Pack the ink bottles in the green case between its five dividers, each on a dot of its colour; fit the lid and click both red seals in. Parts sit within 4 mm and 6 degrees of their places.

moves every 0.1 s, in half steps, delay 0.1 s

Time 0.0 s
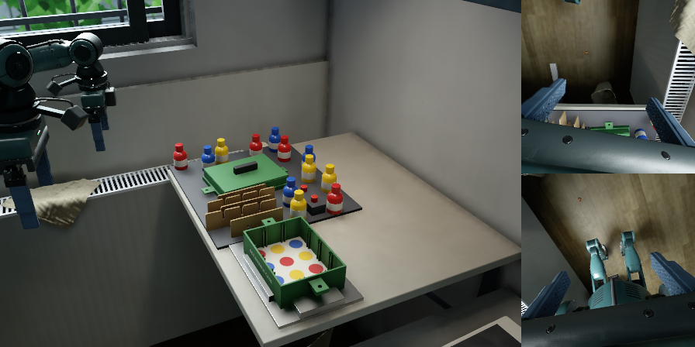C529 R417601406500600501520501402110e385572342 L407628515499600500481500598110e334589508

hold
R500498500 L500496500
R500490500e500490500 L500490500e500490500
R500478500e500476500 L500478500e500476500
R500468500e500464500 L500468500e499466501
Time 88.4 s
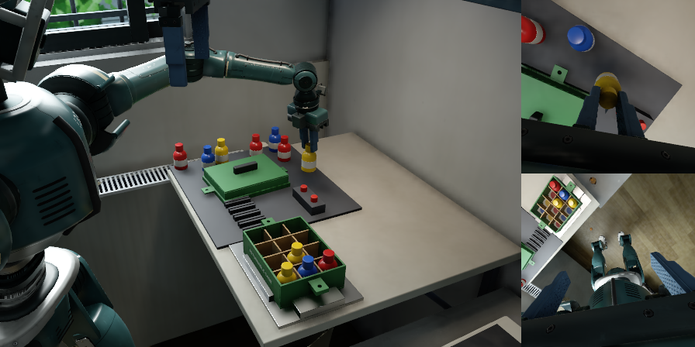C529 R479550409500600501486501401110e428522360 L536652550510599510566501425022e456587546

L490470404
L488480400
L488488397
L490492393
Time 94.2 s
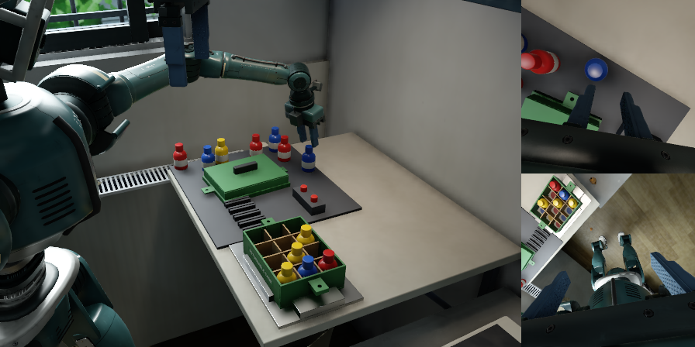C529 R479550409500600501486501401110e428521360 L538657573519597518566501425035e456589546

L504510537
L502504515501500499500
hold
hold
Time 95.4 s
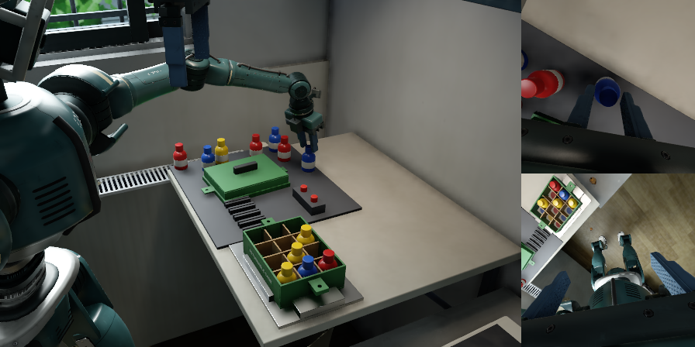C529 R479550409500600501486501401110e428521360 L539667577519596519566501424035e459594544

hold
hold
L500500500500500500483
hold
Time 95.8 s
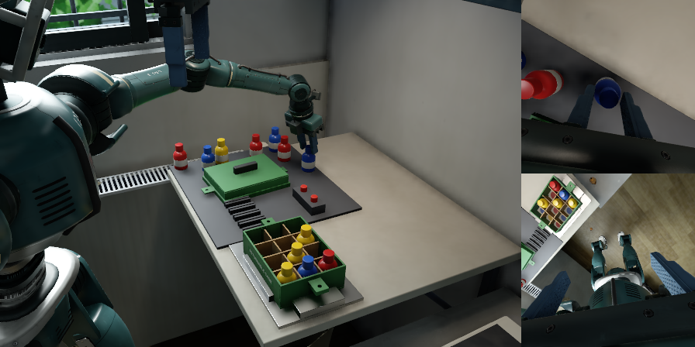C529 R479550409500600501486501401110e428521360 L539667577520596519566501425028e459594544

hold
hold
L500496500
L500478500
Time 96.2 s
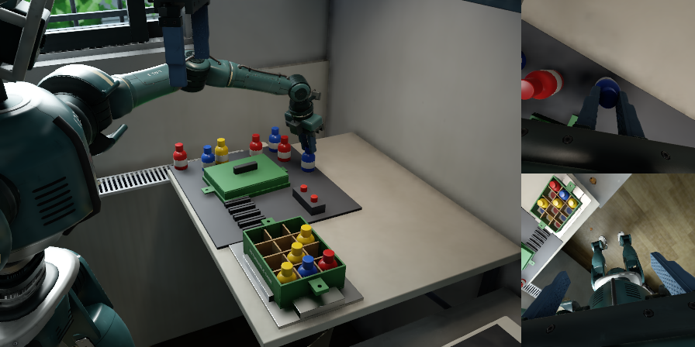C529 R479550409500600501486501401110e428521360 L539667577520596519566501424022e459594544

L498456496500500500495
L495434482
L493422464
L488430443
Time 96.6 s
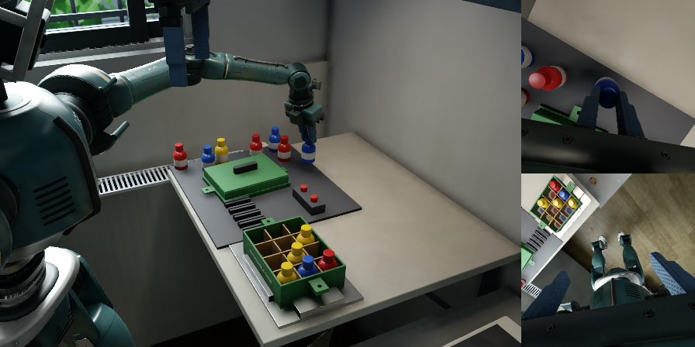C529 R479550409500600501486501401110e428521360 L538652571520596519566501424022e455589547

L482444424
L480458412e472480513
L479468405
L476478402
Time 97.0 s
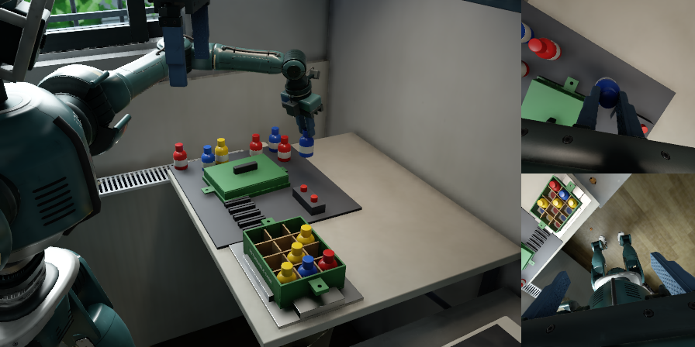C529 R479550409500600501486501401110e428522360 L534644554520596519566501425022e448585550

L477484401
L477488398
L477492398
L478494396
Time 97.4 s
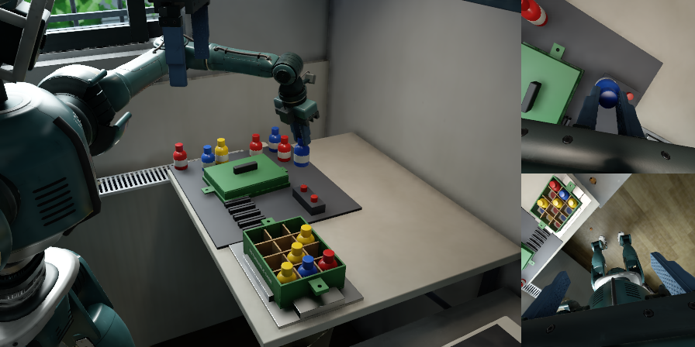C529 R479550409500600501486501401110e428522360 L529641532520596519566501425022e448585550

L478496396e525482485
L477500395
L477500395
L476502396
